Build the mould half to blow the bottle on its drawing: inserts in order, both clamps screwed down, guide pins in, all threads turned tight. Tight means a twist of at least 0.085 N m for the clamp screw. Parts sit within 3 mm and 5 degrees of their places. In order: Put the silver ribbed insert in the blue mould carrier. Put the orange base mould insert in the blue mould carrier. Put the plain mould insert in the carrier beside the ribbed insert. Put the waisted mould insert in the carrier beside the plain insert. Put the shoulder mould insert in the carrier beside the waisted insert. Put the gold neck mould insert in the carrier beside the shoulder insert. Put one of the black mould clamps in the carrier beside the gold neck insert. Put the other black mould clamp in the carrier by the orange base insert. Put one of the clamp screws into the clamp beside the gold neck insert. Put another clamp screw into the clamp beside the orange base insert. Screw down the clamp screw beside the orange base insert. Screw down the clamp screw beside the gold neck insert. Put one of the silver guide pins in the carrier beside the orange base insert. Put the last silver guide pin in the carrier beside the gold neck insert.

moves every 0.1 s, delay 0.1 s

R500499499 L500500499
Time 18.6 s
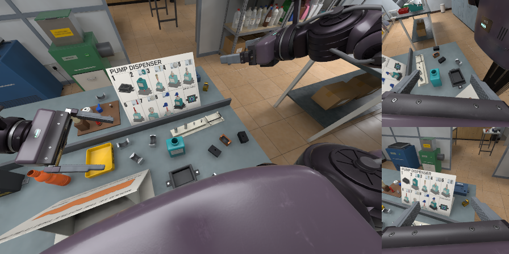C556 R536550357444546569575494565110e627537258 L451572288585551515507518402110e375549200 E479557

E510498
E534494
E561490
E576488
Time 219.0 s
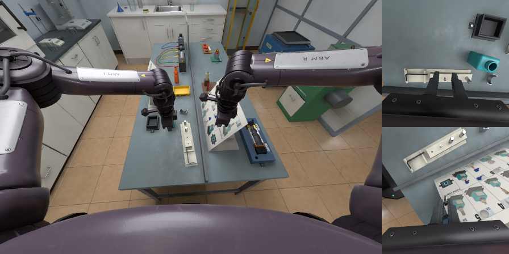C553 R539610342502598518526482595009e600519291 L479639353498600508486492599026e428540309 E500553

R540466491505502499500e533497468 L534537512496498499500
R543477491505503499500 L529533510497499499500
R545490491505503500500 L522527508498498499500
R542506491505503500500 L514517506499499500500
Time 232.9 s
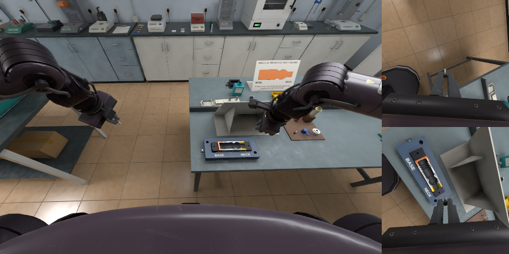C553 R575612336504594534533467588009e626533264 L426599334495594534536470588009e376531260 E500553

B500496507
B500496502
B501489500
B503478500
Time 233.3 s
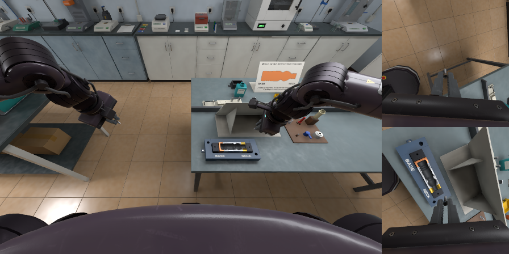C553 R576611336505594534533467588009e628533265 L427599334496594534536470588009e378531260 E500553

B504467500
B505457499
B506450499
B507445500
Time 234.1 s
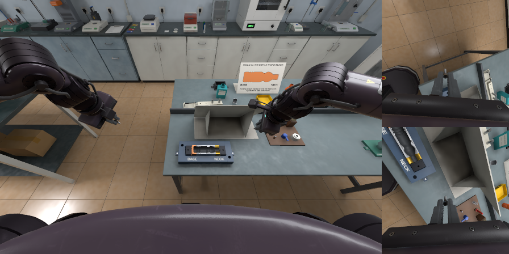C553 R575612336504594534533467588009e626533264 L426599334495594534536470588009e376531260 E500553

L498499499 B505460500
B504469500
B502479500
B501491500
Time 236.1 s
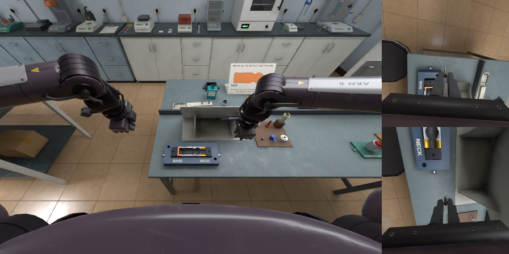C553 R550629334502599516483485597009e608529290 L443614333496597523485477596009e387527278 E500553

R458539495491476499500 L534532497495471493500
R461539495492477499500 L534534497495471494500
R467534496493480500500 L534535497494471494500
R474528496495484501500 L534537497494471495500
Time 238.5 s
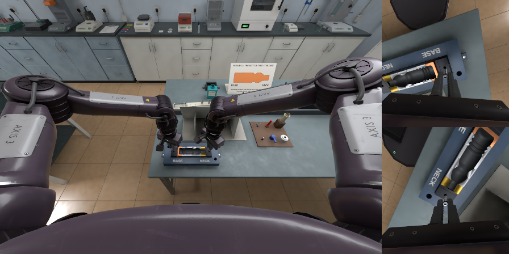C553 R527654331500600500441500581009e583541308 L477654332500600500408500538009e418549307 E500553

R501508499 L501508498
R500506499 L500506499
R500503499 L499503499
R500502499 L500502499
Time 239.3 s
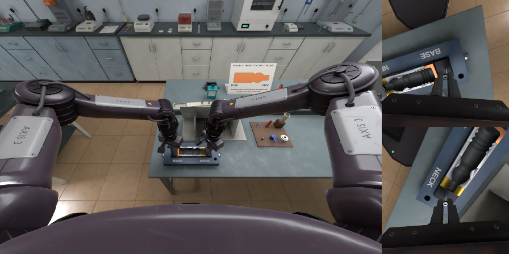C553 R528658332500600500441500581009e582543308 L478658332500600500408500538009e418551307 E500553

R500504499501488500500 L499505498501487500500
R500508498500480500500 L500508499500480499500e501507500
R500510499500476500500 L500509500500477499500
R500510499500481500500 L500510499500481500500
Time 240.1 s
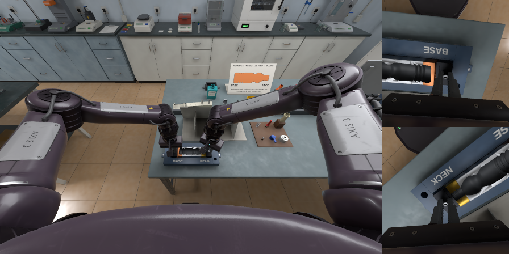C553 R528664332501600500414500552009e578544310 L477664332500600501400500499009e419557307 E500553

hold
hold
hold
R500501499500504501500 L500501499500503500500
R500501499500522501500 L500501499500522500500
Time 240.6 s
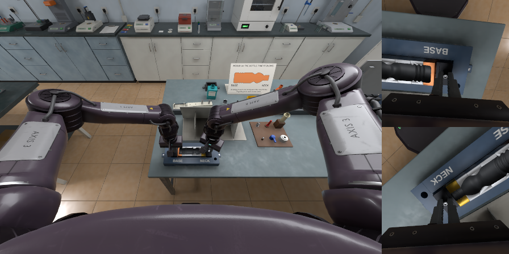C553 R528664332500600500415500552009e579544310 L478664332500600501400500500009e419557307 E500553

R500501499500542500500 L500501499500543500500e508490504
R500501499500551500500 L500501499500551500500
R500501499500553500500 L500501499500553500500e509487504
R500501499500554500500 L500501499500553501500
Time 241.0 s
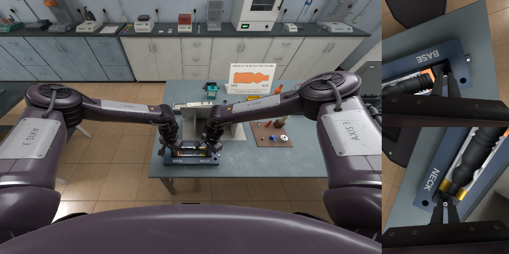C553 R528665332500600500462500592009e582551309 L477664332500600500419500558009e421552308 E500553

R500501499501554501500e505511498 L500501499500553501500e507495502
R500501499501553501500e506514497 L500501499500553500500e502501501
R500501499500553500500 L499501500500553500500
R500501500500553500500 L499501500501553500500
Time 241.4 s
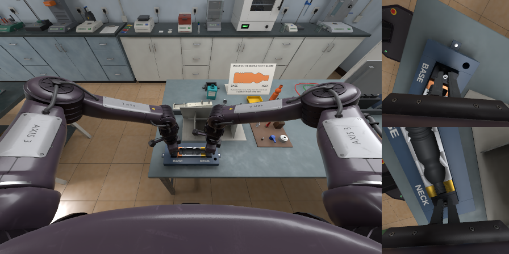C553 R528664332500600500541500591009e586556307 L478664332500600500486500599009e423549309 E500553

R500501500500553500500 L499500500501553500500e504496501
R500501500500553500500 L499500500500553501500
R500500500500554500500 L499500500501553501500e503500501
R500500500500554501500 L500500500501553500500e501503500
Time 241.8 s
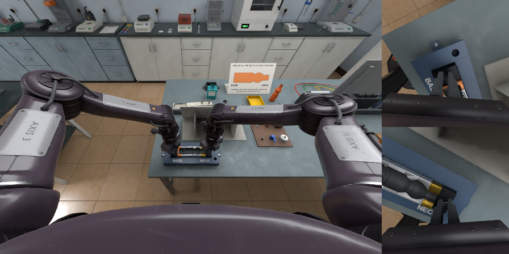C553 R528664332500600500594500534009e588562305 L478664332500600500563500577009e424547309 E500553

R500500500500553500500 L500500501500552500500e503500501
R500500500501552500500 L500500501501552500500e501501500
R500500500501552500500e502512496 L500500501501552500500e501502499
R500500500500552500500 L500500501501552500500e500503500
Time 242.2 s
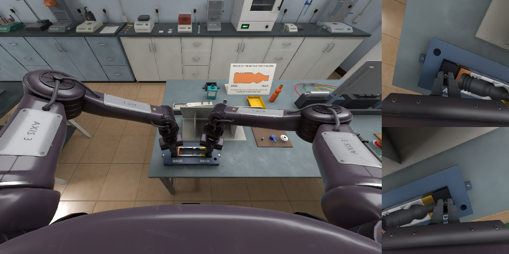C553 R528663332500600501589500454009e590567303 L477663332500600500600500508009e424546310 E500553

R500500500500552500500e500507497 L500500501500552500500e502502500
R500500500500553500500e499502500 L500500501501552500500e504500501
R500500500500552500500 L501500501501552500500e503499501
R501500500500552500500e498500501 L501500501501552500500e501504501
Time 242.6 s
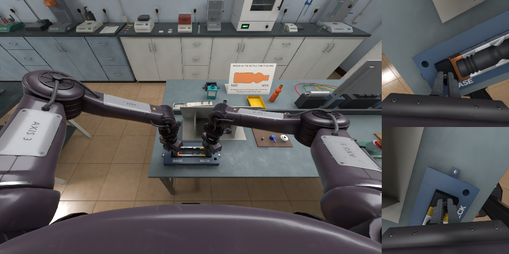C553 R528665332500600500528500404009e590570303 L477665332500600500575500433009e425547310 E500553

R501500500500552500500e499500501 L501500501501552500500e501502501
R501500499500552500500e499498501 L501500500500552500500e501502500
R501500499500552500500 L501500500500552500500e503499501
R500500499500552500500e498501501 L501500500501552500500e503500501
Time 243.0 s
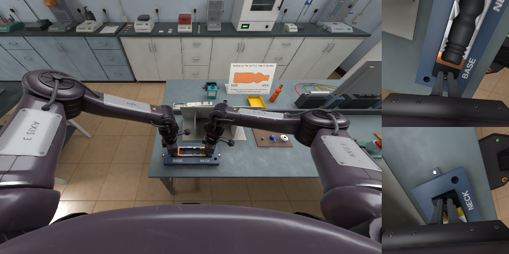C553 R528665332500600500450500413008e590570302 L477665332500600500503500400009e425547309 E500553

R500500499500552500500e499500501 L501500500501553500500
R500500499500552500500 L501500500500552500500
R500500499500548500500e501507497 L501500500500548500500
R500498499500530500500 L501498500500530500500
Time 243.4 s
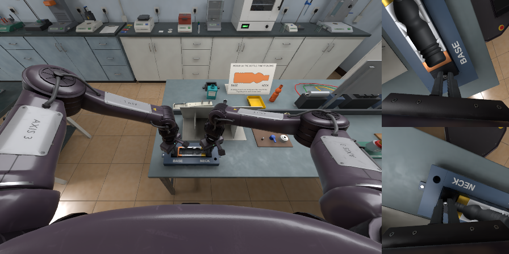C553 R528665332500600500403500476008e590572302 L477665332500600500431500428009e428543310 E500553

R500496499e499496502 L501496499500510500500
Re500494502
hold
R500496499501500500500
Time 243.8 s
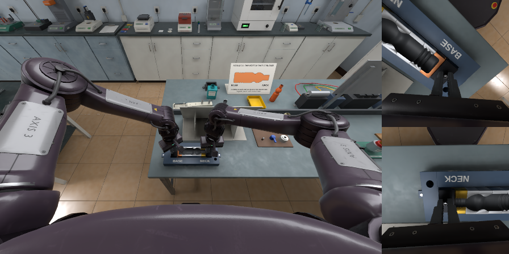C553 R528664331500600500400500492008e590571301 L477664331500600500419500441009e429541309 E500553

hold
R500496499500500500510 L501495499501500500510
R500496499500500500507 L501495499501500500506
hold
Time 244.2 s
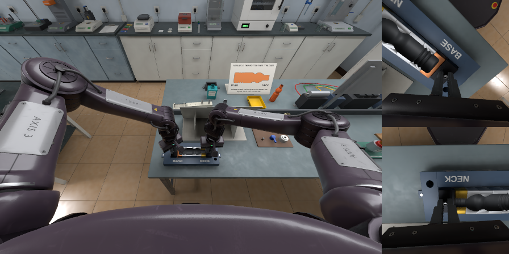C553 R528664331500600500400500493008e590571301 L477664331500600501419500441009e429541309 E500553

hold
hold
hold
R500500499500496500500 L499501500499496500500
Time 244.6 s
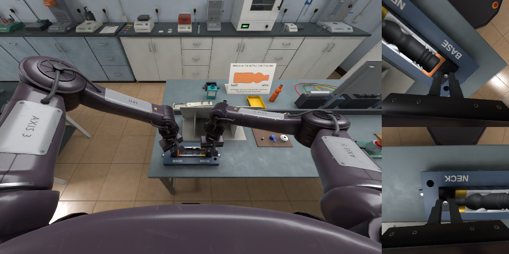C553 R528664332500600500400500493015e590571302 L478663332500600501419501441015e428541310 E500553

R500500499500478500500 L499501499500478500500
R500500499500459500500 L499500498500459500500
R500499498500451500500e496489505 L500499498500451499500
R499499498500450500500 L500500499500450500500
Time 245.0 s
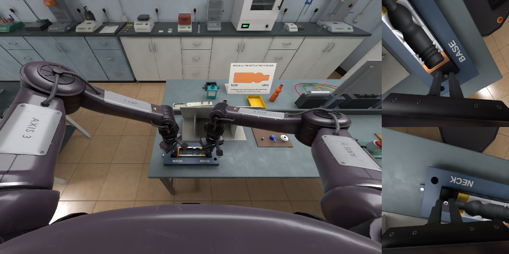C553 R528664332500600500412500452015e590568303 L477664332500600500451500413015e424546309 E500553

R499499499501450500500 L499500499500450500500
R500500499500450500500e495488505 L500500499500450500500
R500500499500449500500 L500499499500449500500
R500499499500450500500 L500500499501450500500
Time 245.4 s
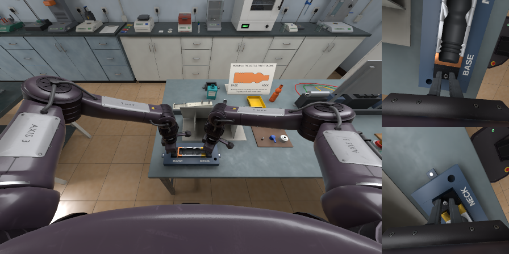C553 R528664332500600500472500404015e588563305 L478664332500600500527500404015e421553308 E500553

R501499499500450500500 L500500499501450500500
R500499499500449500500e493487505 L500499499500450500500
R500500499501449500500 L500499499500449500500
R500500499501450500500 L499500499500449500500
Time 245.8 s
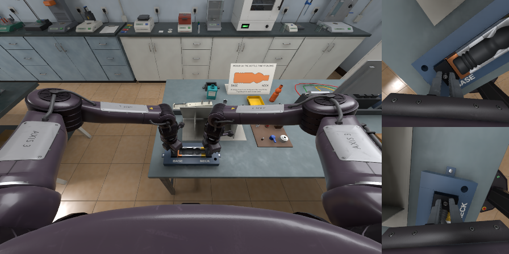C553 R528664332500600500548500412015e587557306 L478664332500600500587500450015e418559306 E500553

R500499499500450500500e491486505 L500500499500450499500
R500499499500449500500 L500500499501450500500e497510497
R500499499500449500500 L500500498500450500500
R500499499500450500500 L501499499500450500500
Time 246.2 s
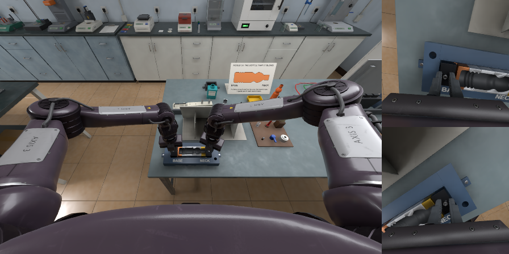C553 R528664332500600500596500472015e583550308 L477664332500600501596500526015e416564304 E500553

R500500499500450500500 L500500498500450500500
R500499499500450500500e494494502 L500499499500449500500
R500499499500450500500e498498501 L499500499500449500500
R501500499500450500500e499501500 L500500499500450500500e503501501
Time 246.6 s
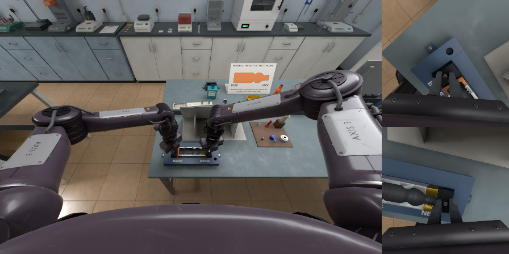C553 R528664332500600500588500547015e581547309 L478664332500600500550500587015e415570302 E500553

R500500499500449500500e499501501 L500500499500450500500
R501500499501449500500e498500501 L501499500501449500500e502499501
R500500499500449500500e500502500 L500500498500449500500e501499501
R500499499500450500500e499501500 L500499499500450500500e501502500
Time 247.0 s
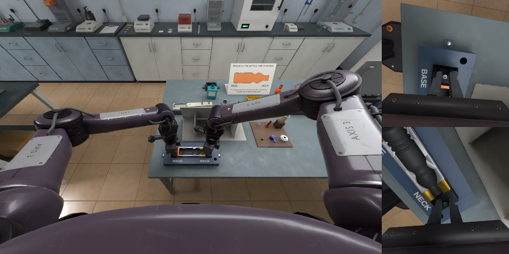C553 R528665332500600500528500596015e581547309 L478665332500600501474499597015e415569303 E500553

R500499499500450500500e499500500 L500499499500450500500e502500501
R500500499500450500500e500502501 L500500499500449499500
R500500499500450500500e497500501 L500499499500450499500e501499501
R500500499500453500500 L499500499500453500500
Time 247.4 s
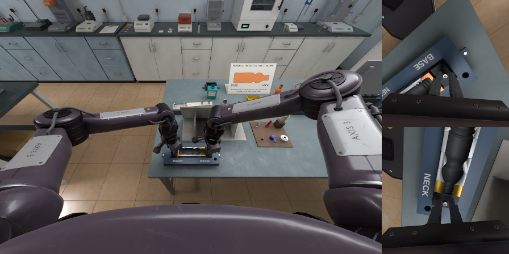C553 R528665332500600500453500588015e580548309 L477665332500600500413500550015e415570302 E500553

R500499499500471500500 L500499499500471500500
R500498499500490500500
L500499499500499500500
hold
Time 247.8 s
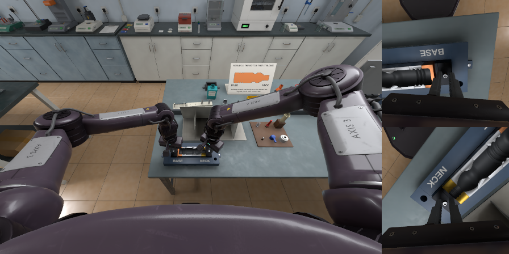C553 R528664332500600500425500566015e579545309 L477664332500600500401500517015e415570302 E500553

R500499499500501500485 L501500498500500500485
hold
L500499499
hold
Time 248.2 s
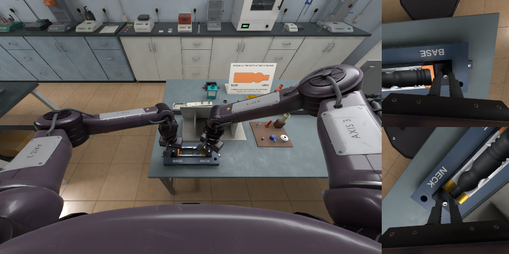C553 R528664332500600500425500566015e579545309 L477664332500600500401500517009e415571302 E500553

hold
hold
R500500499501503500500 L500499499500504500500
R500500499501521500500 L500499499500522500500e503491504
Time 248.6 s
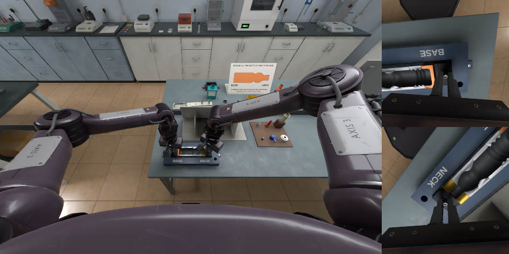C553 R528664332500600500426500567009e579545309 L477664332500600500402500518009e415570302 E500553

R500500499500541500500 L500499499500541500500
R500500499500549501500 L500499499500549500500
R500500499500551501500 L500499499501550500500
R500500499500550500500 L500499499501550501500
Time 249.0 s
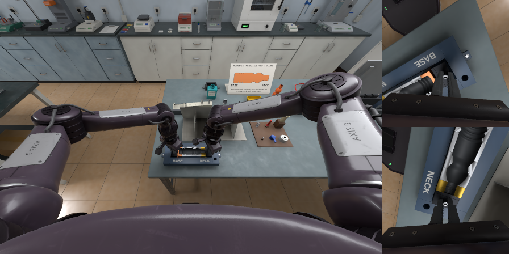C553 R528664332500600500478500598009e583551308 L477664332500600500430500572009e415566304 E500553

R500500499500550500500 L500499499500550501500e507486506
R500500499500551500500 L500499500500550501500
R500500499500551500500 L500499500500551500500
R500500500500550500500 L499499500500551500500
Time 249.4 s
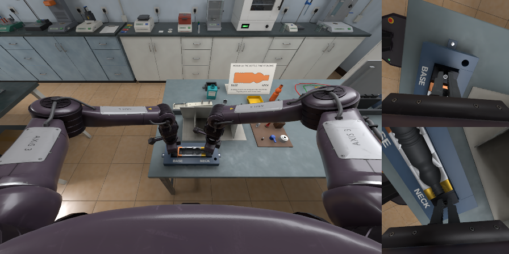C553 R528665332500600500554500584009e586558307 L478665332500600500501500600009e417560306 E500553

R500500500500550500500 L499499500501550500500e508486505
R500500500500550500500 L500499500501550500500
R500500500501550500500 L500499500501550500500
R500500500501551500500e502510497 L500499500501551500500
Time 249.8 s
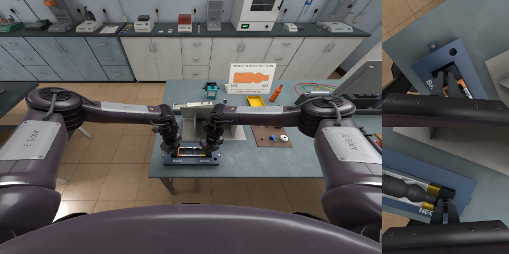C553 R528665332500600500597500523009e589564305 L478665332500600500571500570009e420555308 E500553

R500500500500551500500 L500499501501550500500
R500500500500551500500e499507499 L500499501501550500500e512484504
R500500500501550500500 L500499501501551500500
R500500500500550500500 L500499501501550500500e505493502
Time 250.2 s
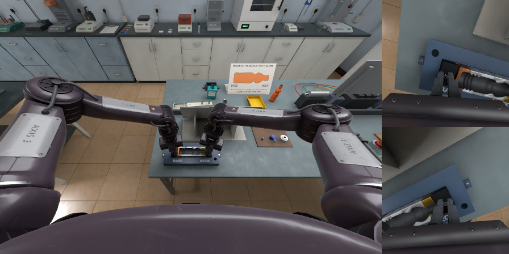C553 R528665332500600500585500447009e589567304 L477665332500600500600500499009e424548309 E500553

R500500500500550500500 L500499501501550501500e503499501
R500500500501550500500e501506499 L500499501501550500500e502501502
R500500500501551500500e500502500 L501499501501551500500e499504500
R500500500500551500500e498499501 L501499501501551500500e501502500
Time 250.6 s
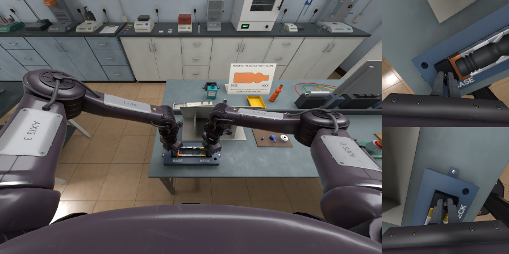C553 R528664332500600500523500403009e590570303 L477664332500600500571500429009e424547309 E500553

R500500499500550500500 L501499501500550500500e501500501
R500500499500550500500e499499501 L501499500500550500500e501502500
R500500499500550500500 L501499500501550500500e500501500
R500500499500550500500e499499501 L501499500501550500500e501501501
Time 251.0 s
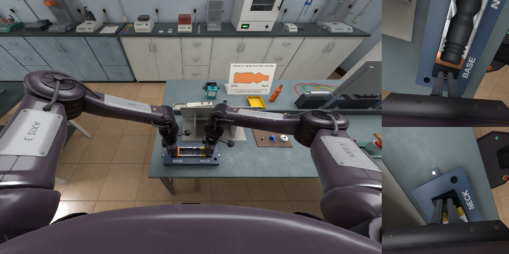C553 R528664332500600500448500415009e590570302 L477664332500600500500500400009e425547309 E500553

R500500499500551500500e498498501 L501499500500550500500
R500500499500551500500 L501499500500550500500
R500500499501547500500 L501499500500547500500
R500500499501528500500 L501499500500529500500
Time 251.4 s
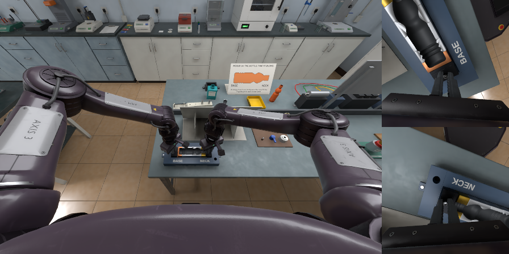C553 R528665332500600500403500476009e590572302 L477665332500600500430500428009e428543310 E500553

R500500499500509501500 L501499499500510500500
hold
R500500499500500500500
R500500499500500500510 L501499499500499500510
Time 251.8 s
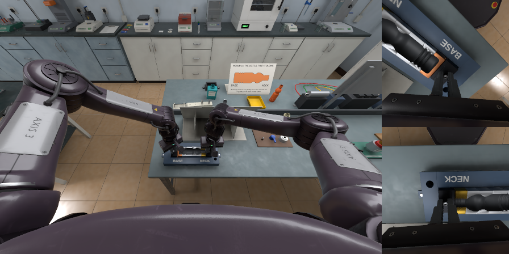C553 R528665332500600500400500493009e591573301 L477665332500600500419500441009e428543310 E500553

R500500499500500500506 L501499499500499500506
hold
hold
hold
R500499499
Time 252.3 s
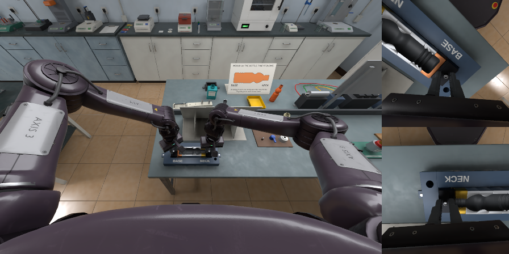C553 R528665332500600500400500493015e590573301 L478665332500600500419500441015e428543310 E500553

R500499499500496500500 L499499499500497500500
R500499499500478500500 L499499499500478500500
R500499499500459500500e497489505 L499500499500459500500
R499499499500451500500 L499500498501451500500
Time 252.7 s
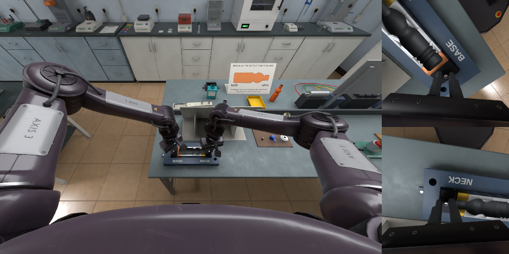C553 R528665332500600500408500460015e590571302 L477665332500600500442500418015e426545309 E500553

R499499499501450500500 L500500499501449500500
R500499499500450500500 L500500499500450499500
R501499499500450500500e495487506 L500499499500450499500
R500499499500449500500 L500499499500449500500
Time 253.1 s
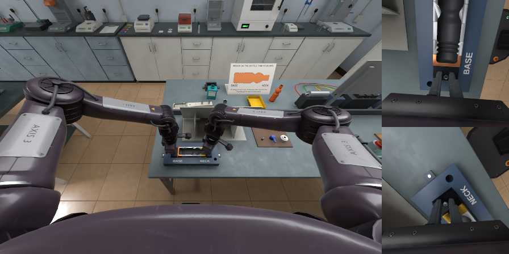C553 R528665332500600500462500407015e589565304 L477665332500600500517500401015e421552308 E500553

R500499499500449500500 L500500499500449500500
R500499499500449500500 L500500499500450500500
R500499499501450500500e494486505 L500500499500450500500
R499499499501450500500 L500499499500450500500
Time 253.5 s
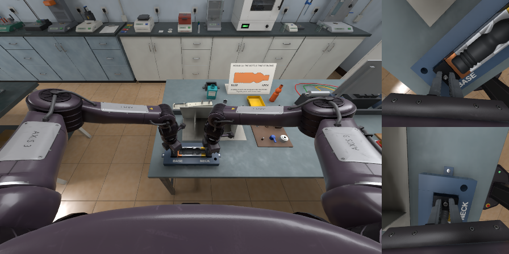C553 R528665332500600500539500408015e587560306 L478665332500600500582500442015e418559306 E500553

R500499499500450500500 L500499499501450500500
R500499499500449500500 L500500498501449500500
R500500499500449500500 L500500498500449500500
R500500499500450500500e490486505 L500499499500450500500e499510497
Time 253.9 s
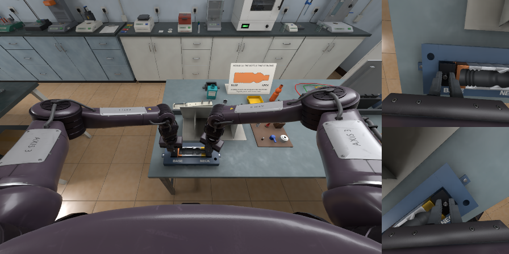C553 R528665332500600500593500463015e585555307 L478665332500600500599500517015e416565304 E500553

R501499499500450500500 L500499499500450500500
R500499499500450500500e495493501 L500500499500449500500
R500499498500450500500e497499501 L500500499500449500500
R500499499501449500500e499501500 L500499499500450500500e500506498
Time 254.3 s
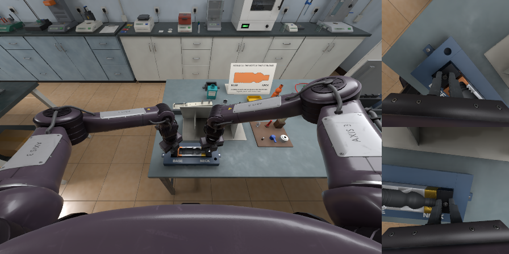C553 R528664331500600500592500538015e583550308 L478665332500600500558500582015e415570302 E500553

R500499500501449500500 L500499499500450500500e501500500
R501500499500450500500e498500501 L500500499500450500500e502499501
R500499499500450500500e501504500 L500499499501450500500e502497502
R501500498500450500500e499501501 L500499499500449500500
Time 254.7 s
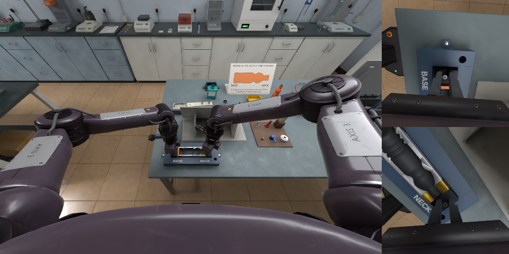C553 R528665332500600500538500592015e583550308 L477665332500600501484499599015e415570303 E500553

R500499499500449500500e499502500 L500499499500449499500e502500501
R500499499500449500500 L500500499500450500500
R500500499500450500500 L500499499500450500500e502500501
R500499499500450500500 L500499498500449500500e502499501
